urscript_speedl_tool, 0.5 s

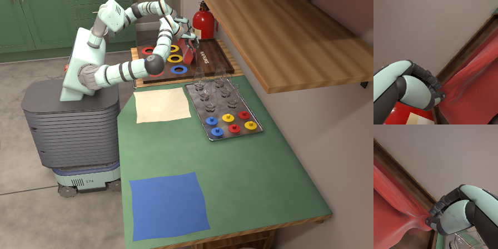R 30 817 1577, 21 98 3, 97 -21 16, 0, tips 14 36 102, 17 48 105, 3 46 104. L -9 817 1769, 21 98 4, -97 21 -15, 0, tips 14 -37 102, 18 -49 105, 3 -49 104. Base. Camera 943, 0 65 76, 100 0 0

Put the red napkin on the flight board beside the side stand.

speedl(in_tool([0.000, 0.054, 0.055, 0.14, 0.00, 0.00]), a=5) # right
rq_move(255) # right
set_thumb([0.000, 0.000, 0.000]) # right
set_index([0.000, 0.000, 0.000]) # right
set_middle([0.000, 0.000, 0.000]) # right
speedl(in_tool([0.000, -0.055, 0.055, -0.14, 0.00, 0.00]), a=5) # left
rq_move(255) # left
set_thumb([0.000, 0.000, 0.000]) # left
set_index([0.000, 0.000, 0.000]) # left
set_middle([0.000, 0.000, 0.000]) # left
set_base([0.000, 0.000, 0.000])
